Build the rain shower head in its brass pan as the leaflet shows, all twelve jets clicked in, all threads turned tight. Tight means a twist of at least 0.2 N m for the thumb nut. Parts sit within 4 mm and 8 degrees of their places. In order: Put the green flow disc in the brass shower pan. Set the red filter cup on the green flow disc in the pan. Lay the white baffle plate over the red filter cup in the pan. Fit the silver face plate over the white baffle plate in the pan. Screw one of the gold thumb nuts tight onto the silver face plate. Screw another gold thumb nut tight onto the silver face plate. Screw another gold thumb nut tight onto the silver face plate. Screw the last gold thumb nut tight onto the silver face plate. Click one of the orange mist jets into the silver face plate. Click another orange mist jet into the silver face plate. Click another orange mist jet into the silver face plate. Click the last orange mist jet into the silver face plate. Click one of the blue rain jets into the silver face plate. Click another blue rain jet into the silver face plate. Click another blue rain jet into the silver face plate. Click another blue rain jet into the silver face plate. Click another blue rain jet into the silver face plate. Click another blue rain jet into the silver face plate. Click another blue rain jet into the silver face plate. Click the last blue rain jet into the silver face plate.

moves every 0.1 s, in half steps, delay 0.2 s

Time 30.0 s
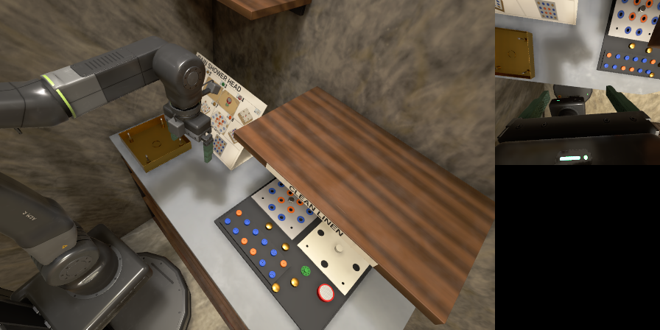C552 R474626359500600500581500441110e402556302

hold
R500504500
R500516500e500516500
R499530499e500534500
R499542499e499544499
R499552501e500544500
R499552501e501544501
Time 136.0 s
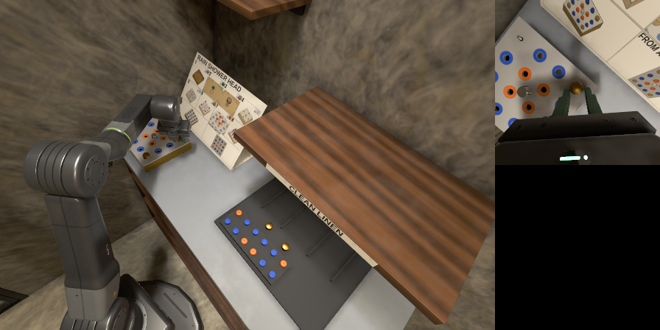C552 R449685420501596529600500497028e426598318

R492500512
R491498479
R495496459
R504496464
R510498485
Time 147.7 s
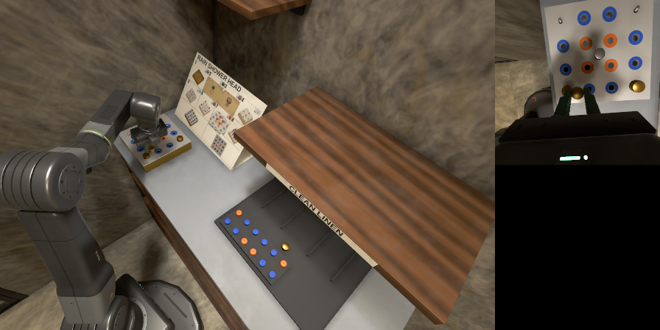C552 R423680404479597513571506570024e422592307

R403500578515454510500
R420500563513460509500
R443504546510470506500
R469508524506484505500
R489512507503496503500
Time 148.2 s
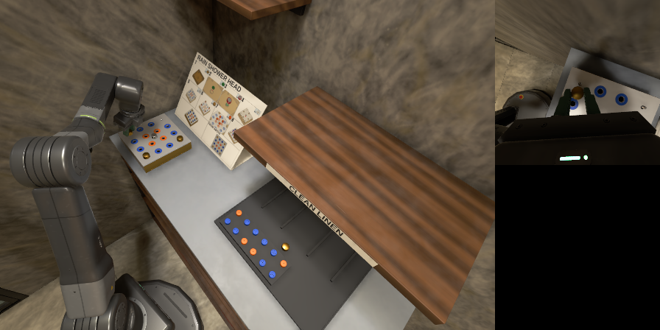C552 R398680423467594512537501593024e414601324

hold
hold
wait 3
R503498497
hold
hold
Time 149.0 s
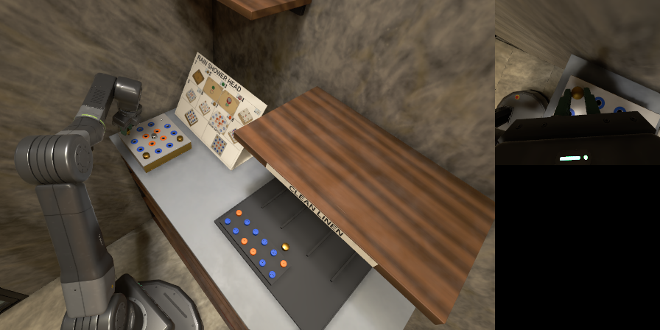C552 R396682425465593512533500594024e413604327

hold
R503498497
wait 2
R501500498
R501504498
R500508497
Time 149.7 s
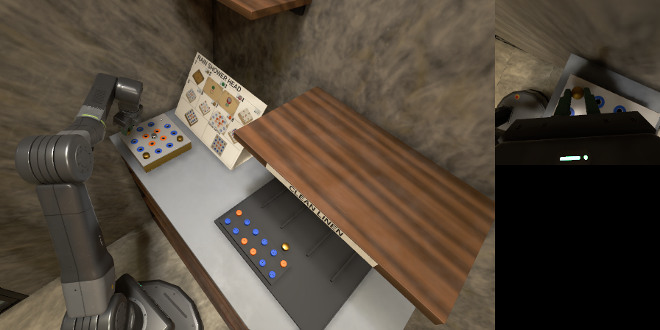C552 R397682425465593512533500594024e413604327

R500508497
R500506497
hold
hold
R500502497500528500500
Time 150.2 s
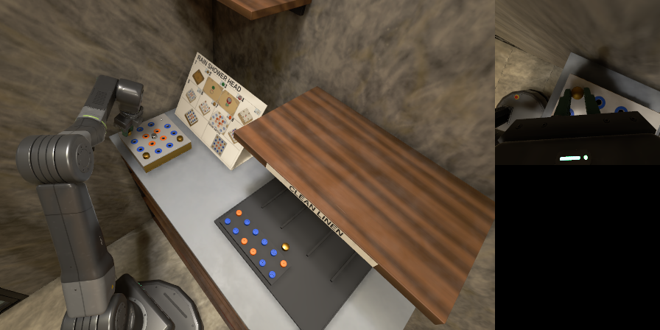C552 R397684425465593512533500594024e413604328

R500502497500556500500
R500502497500566500500
R501502498500566500500
R501502498500568500500
R500502497500564500510
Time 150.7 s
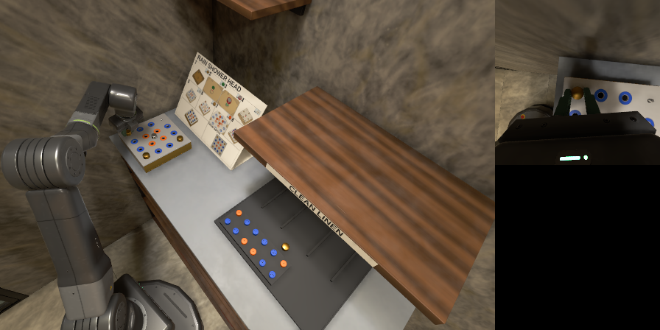C552 R397684425472593525566500575024e412601323

R500502497500540500500
hold
hold
R500502497499500502503
hold
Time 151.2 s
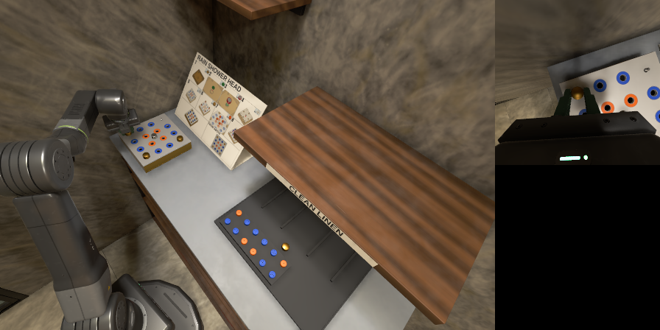C552 R397684425483593533588499547033e410598318

hold
hold
R501498498
hold
hold
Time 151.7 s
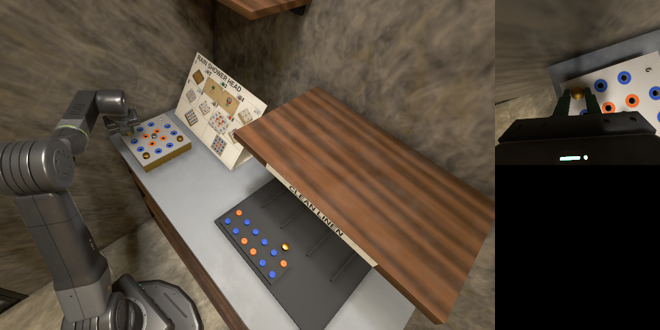C552 R397685425482593533588500547027e410598318

hold
R499498510
R497496519
R492498509
R491498495
R501498474
R514498462
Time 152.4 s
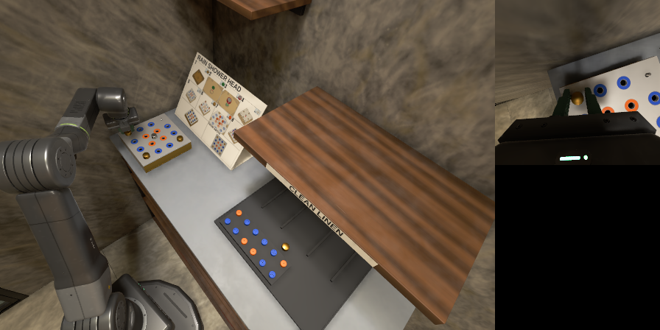C552 R396684427482593533588500547027e409600320

R517498470
R514498493
R500498521
R487498534
R483498523
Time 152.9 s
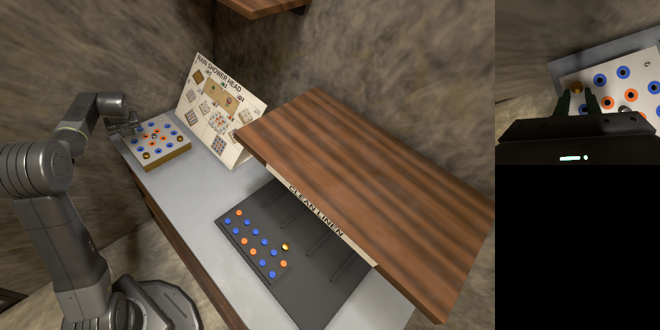C552 R398684423482593533588500547028e411597317

R486498501
R499498476
R514498462
R519498471
R514498493
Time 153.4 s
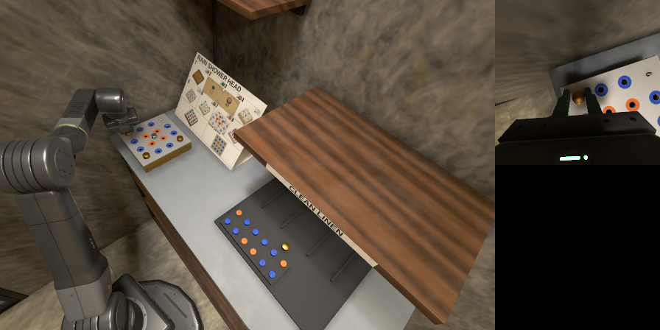C552 R396684426483593533588500547028e409599319

R500498518
R487498534
R482500524
R486500501
R502498476
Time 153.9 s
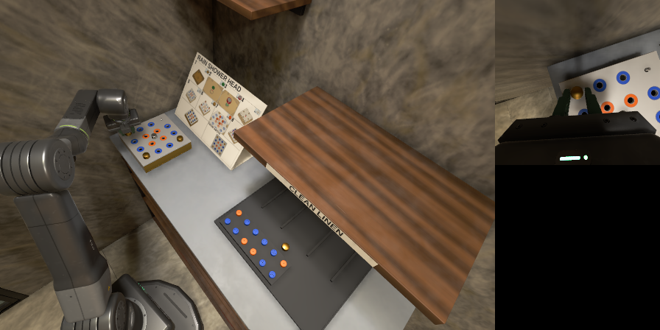C552 R396684426482593532588500547028e410599320

R514498462
R516498472
R514498493
R500498518
R487498534
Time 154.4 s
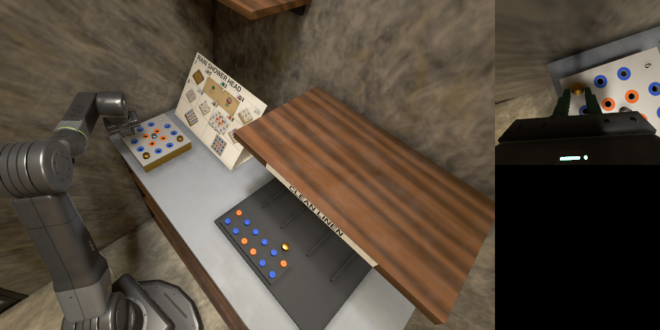C552 R398685423483593533588500547027e410597316

R482498524
R486498501
R501498474
R514498462
R519498471
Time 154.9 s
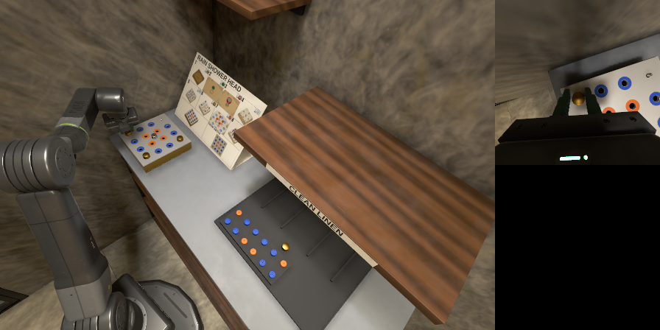C552 R395685427482593533588500547028e409599320

R514498493
R499498520
R487498534
R483500523
R486500501
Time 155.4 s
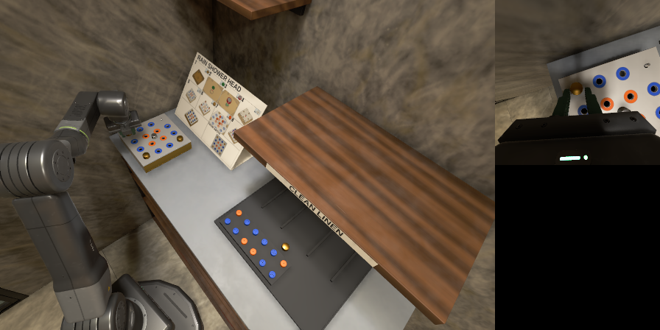C552 R398684424482593533588500547028e410598318

R499500476
R514498462
R517498470500500500500
R514498493
R500498518
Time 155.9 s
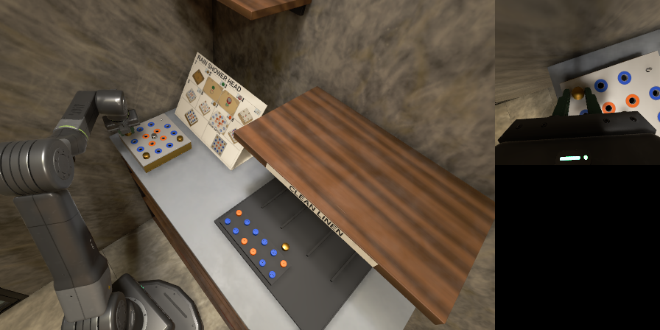C552 R397685424483593533588500547028e410598317

R487498534
R482498524
R486498501
R501498474
R514498462
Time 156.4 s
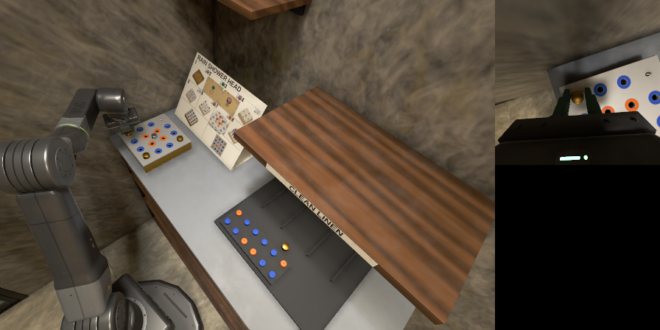C552 R396685427483593533588500547027e409600320

R517498470
R514498493
R502498520
R487500534
R482500524
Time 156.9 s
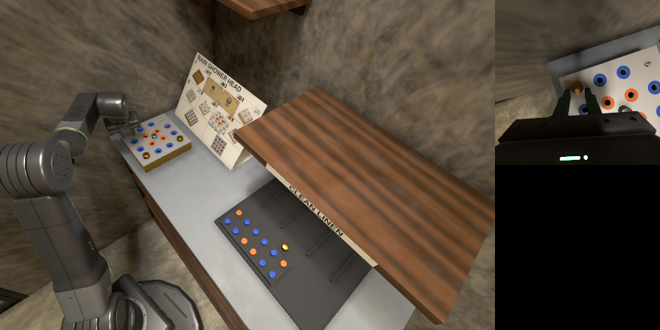C552 R398685423483593533588500547027e410597317

R486500501
R501498474
R514498462
R519498471
R514498493
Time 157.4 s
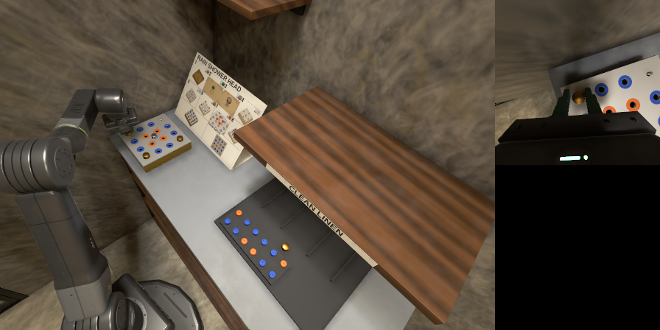C552 R396685426483593533588500547028e409599319

R500498518
R487498534
R482500524
R486500501
R501498474
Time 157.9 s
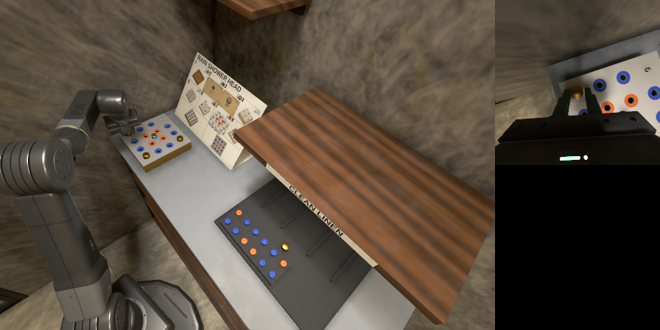C552 R396685426482593532588500547028e410599320

R514498462
R518498473
R514498493
R500498518
R486498532
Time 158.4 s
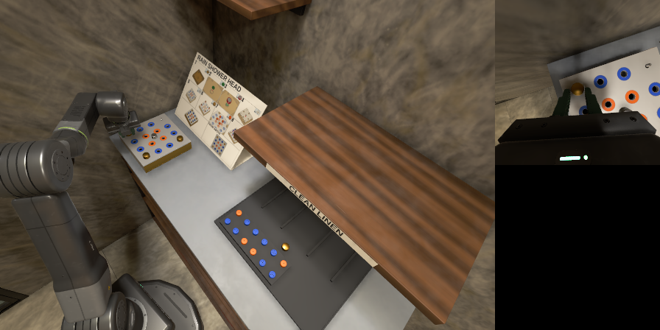C552 R398685423483593533588500547027e410597317

R482502524
R487500502
R501498474
R514498462
R517496470
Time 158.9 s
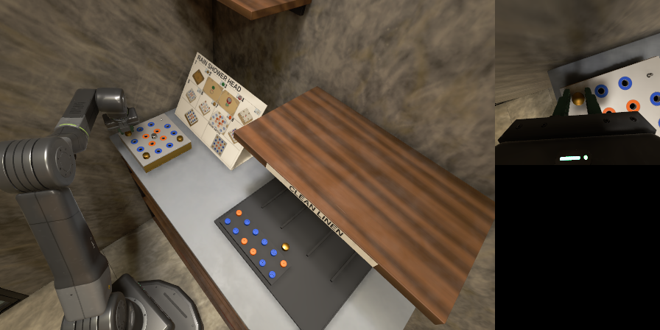C552 R395685427483593533588500547028e409599320

R515496492
R500498518
R487500534
R482502524
R486502504
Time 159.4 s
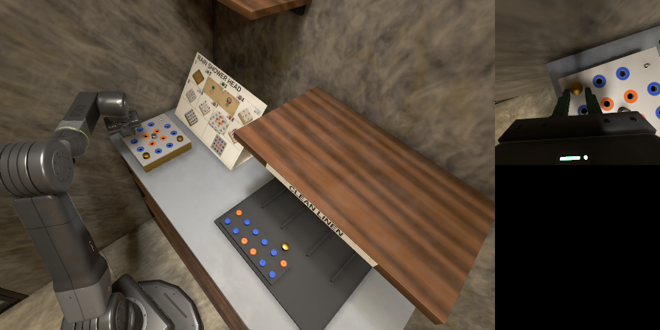C552 R398684424482593533588500547028e410598318

R500498487
R511498481
hold
R504498493
hold
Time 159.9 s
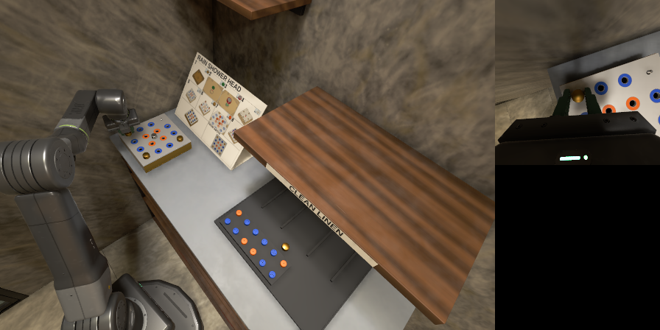C552 R396685426483593533588500547027e409599319

hold
R499496510
R497498519
R491500511
R490498499
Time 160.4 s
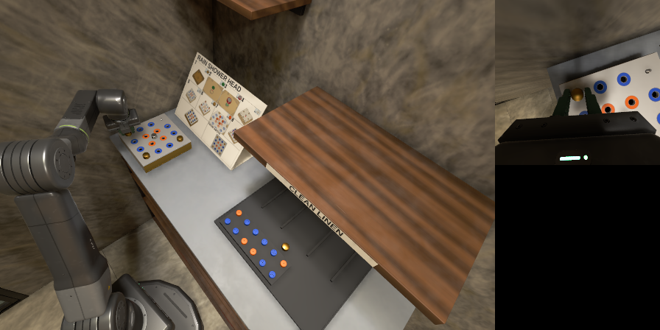C552 R396685426483593533588500547028e410599319

R500498487
R511498481
R510498482
hold
hold
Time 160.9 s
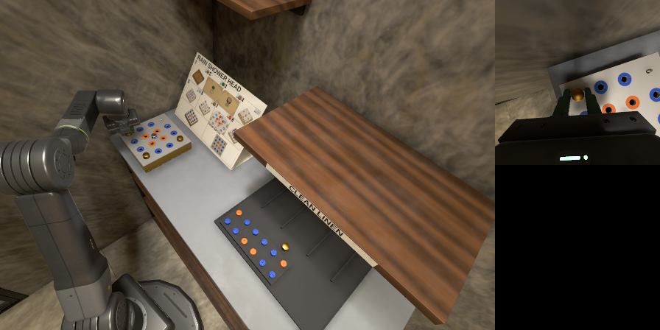C552 R397685425483593533588500547027e409599319

hold
R501498498500458500504
R501498498500418500500
R500498500500400500500
R500498497500406500473
R500498497500440500500
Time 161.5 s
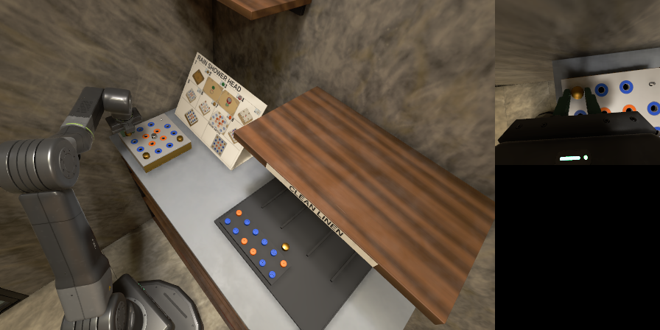C552 R397685425474593526571500570027e412600321

R500498497500476500500
hold
R500498497
hold
R500498497500506500500
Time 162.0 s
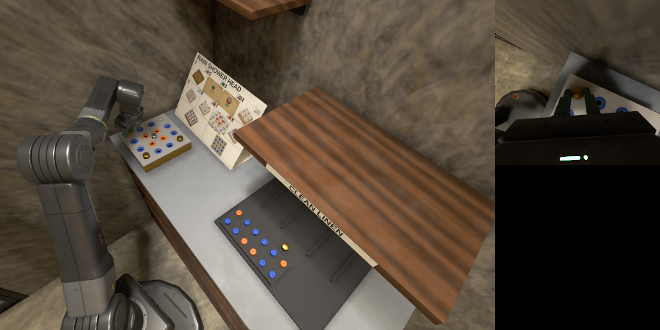C552 R397685425465593512532500595024e413604328

R500498497500530500500
R500498497500556500500
R501498498502570501500
R501498498500574500500
R503498497500574500500
R501498498500572500500
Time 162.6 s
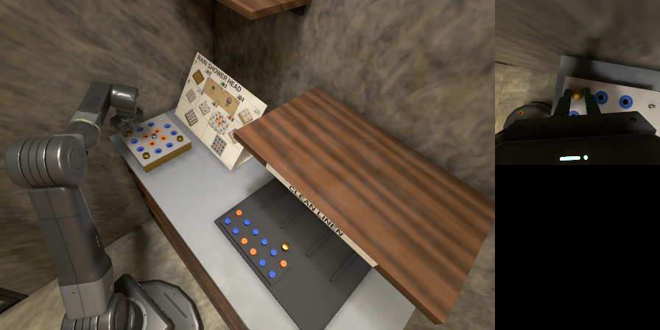C552 R396685425471593523561499579025e412601323

R501498496499572502500
R501496498499572502500
R501496498502572501500
R501498498502572501500
R501498496502572501500
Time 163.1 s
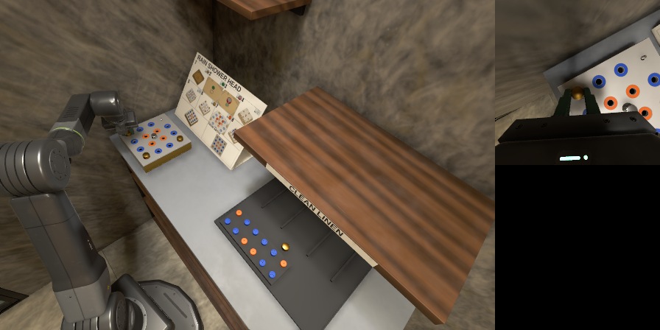C552 R397685425491593536597500525025e408598318

R500498497499568502510
R500498497499544502507
hold
hold
hold
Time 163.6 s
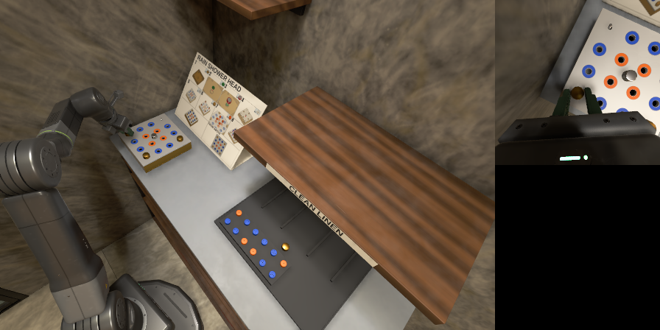C552 R397685425512593535595499470028e403600319

hold
R501480498
R508462494500500500503
R536460473500506500500
R568472450500512500500
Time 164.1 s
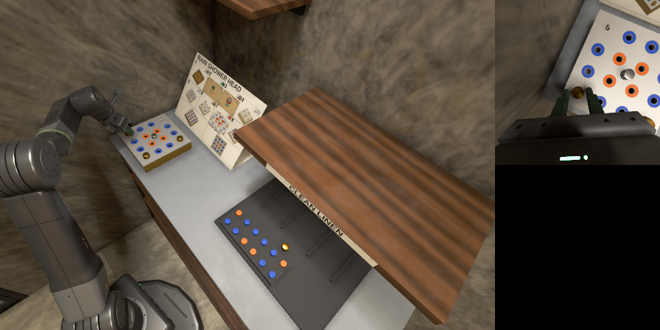C552 R397683425512593535594500467032e403599318

R595484434500514500500
R607494426498516499500
R611498421498516499500
R611498421498516499500
R611498421500516500500
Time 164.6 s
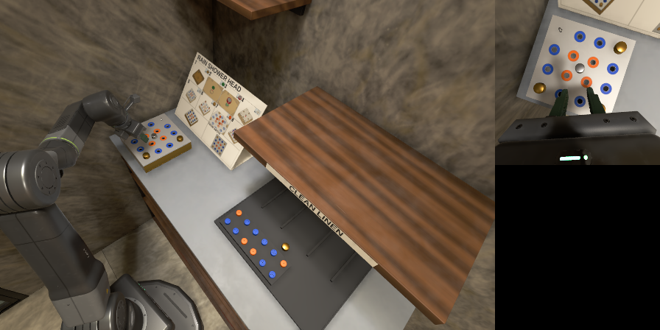C552 R418678410516593533590500456035e411592306

R611500421501516498500
R613498423500516497500
R613498423498516499500
R611498421498518499500
R611498421500518497500
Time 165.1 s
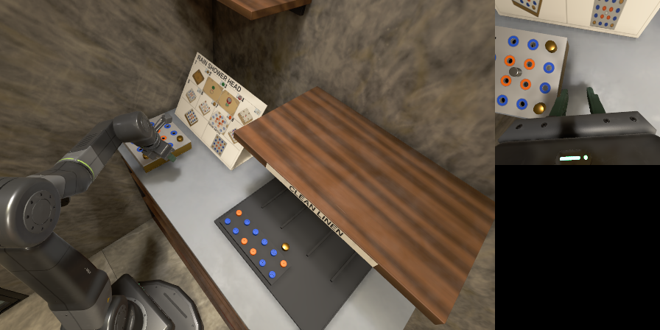C552 R448678390521593530583499444035e421586290

R613498423500516497500
R613498423501516498500
R613498423501516498500
R613498423501516496500
R613500423501516496500
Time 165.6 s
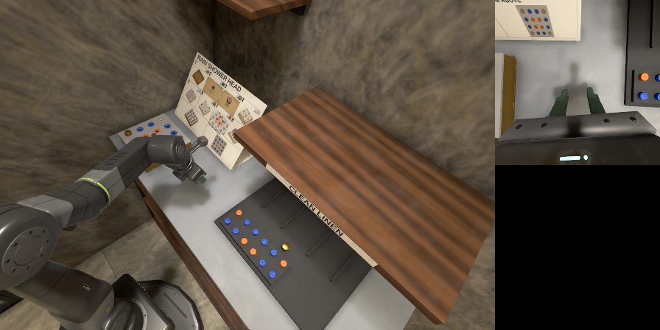C552 R478678369526593527573499432035e425584279

R612500424500518497500
R613498425500518497500
R614498424503516497500
R613498423503516497500
R613498423501516496500
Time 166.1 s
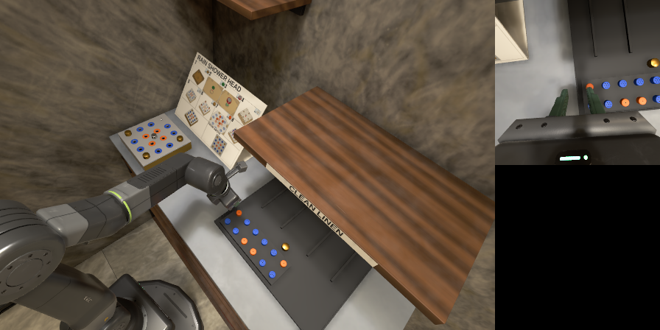C552 R505678350531592524563499423035e429584276

R613504425501516496500
R613510425503516497500
R605522429503516497500
R594532435501514496500
R573532451501512496500
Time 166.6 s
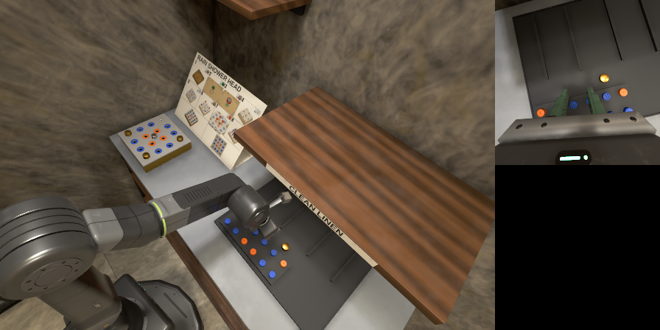C552 R535679330536591522552500414035e440586279

R551524467501508498500
R527510484
R508502494498502499500
hold
hold
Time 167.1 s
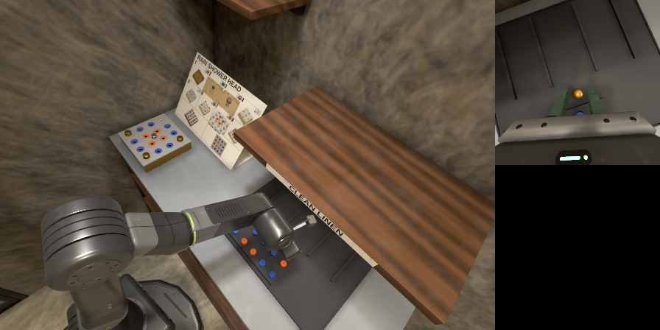C552 R552685318539590520544500410035e452589281

hold
hold
R497500503
hold
R496498502
hold
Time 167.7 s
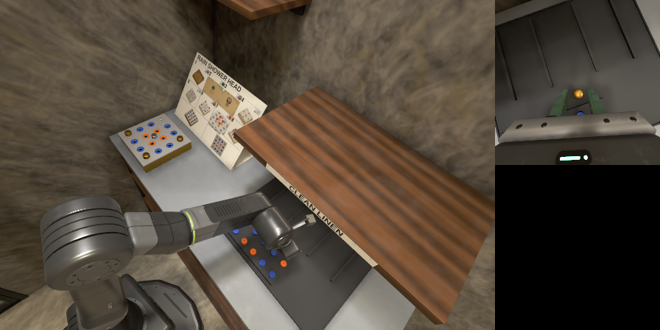C552 R552685318540590519543500410035e451589281

hold
hold
R497518497
R495538496
R497542497
R498532499
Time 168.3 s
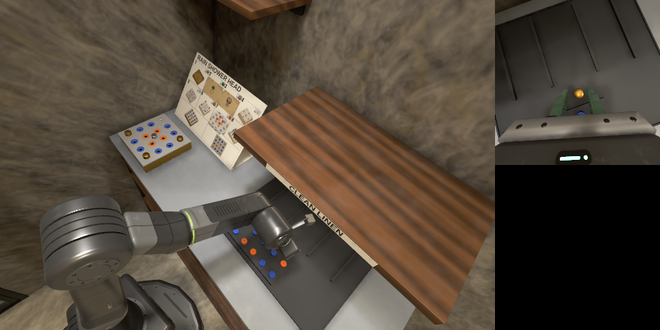C552 R552687318540590519543500410035e452589282

R498522499
R498512499
R498506499
hold
hold
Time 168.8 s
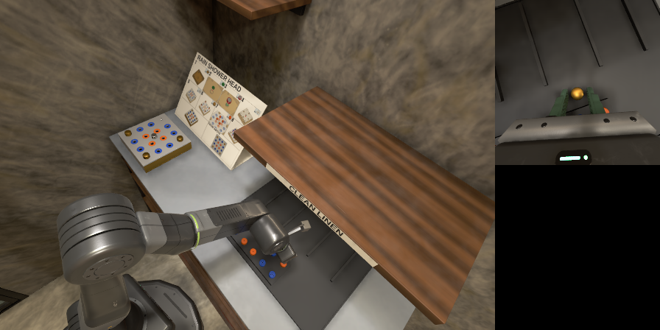C552 R552695318540590519543500410035e455590284

R497498500500500500464
hold
hold
hold
hold
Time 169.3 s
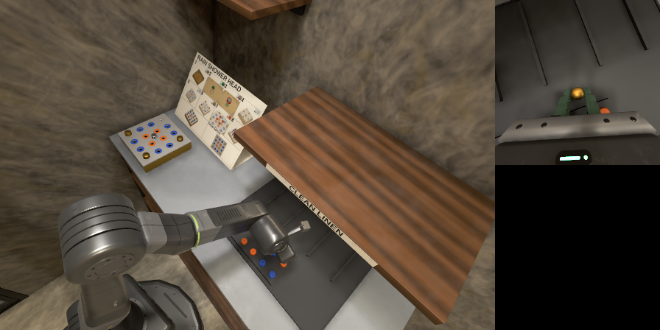C552 R552695318540590519543500410024e455590284

hold
R498480499
R496458502500498500500
R478442513496488502500
R458440528489474504500
R438448542486466507500
R424462553486462507500
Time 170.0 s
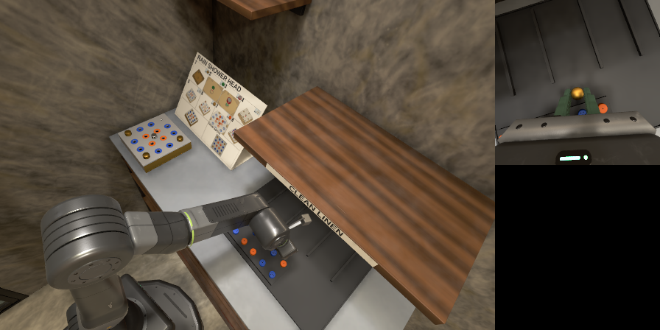C552 R550688319539590519547499412024e451589282

R410478560486460507500
R403492565486460507500
R402500566488460508500
R403502568491458508500
R403500568492458509500
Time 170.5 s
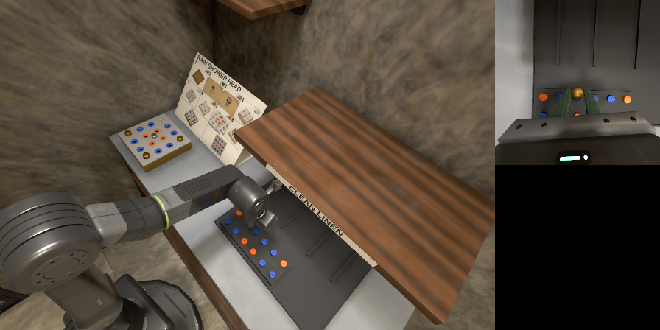C552 R527680335526595518576492436024e440586281

R401500568492458509500
R401500568494458508500
R401500568495458506500
R402500569496458507500
R404500570497458510500
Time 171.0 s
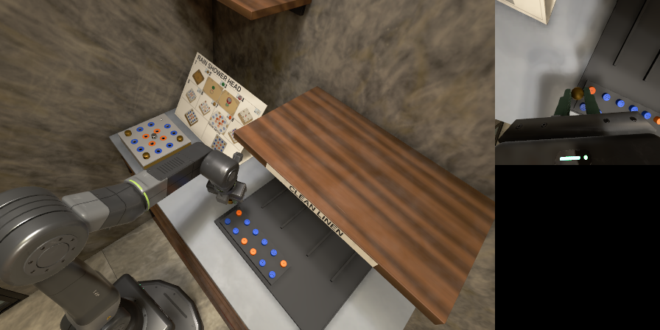C552 R501680353512598518595493471024e434585282

R410500576498458509500
R414502579499458510500
R420500585501458508500
R427500590501458508500
R430500595504458508500
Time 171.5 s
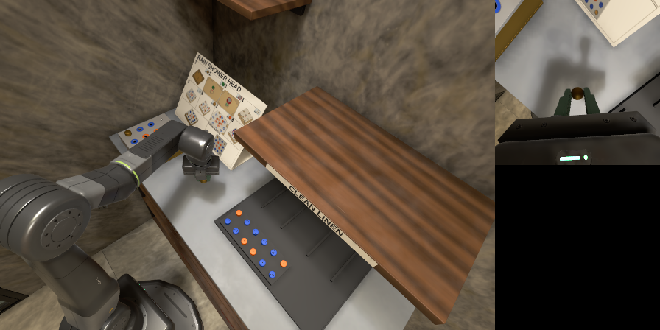C552 R477680373498599517600500509024e432586289

R434500596505458510500
R434498596505460510500
R434498596506460508500
R434498596508458509500
R435498595511458509500
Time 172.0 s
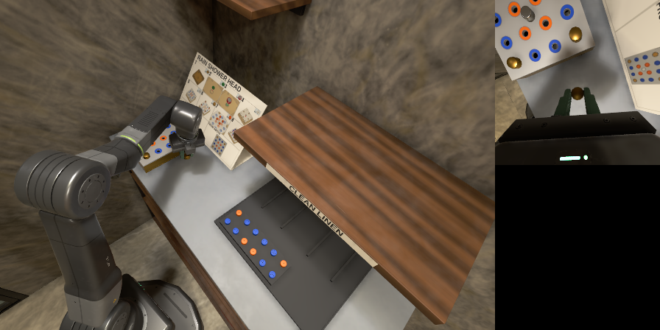C552 R458680399485598516588506546024e432592306

R435498595511460509500
R434498593511460509500
R434498593511460509500
R434496593513462509500
R437496593515462510500
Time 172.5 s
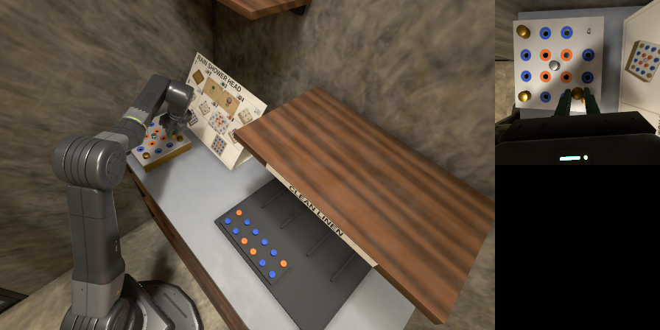C552 R442680422472595515567508574024e431603327

R439496587515464510500
R450500571512470508500
R463504550512478505500
R481508526507488504500
R496510507
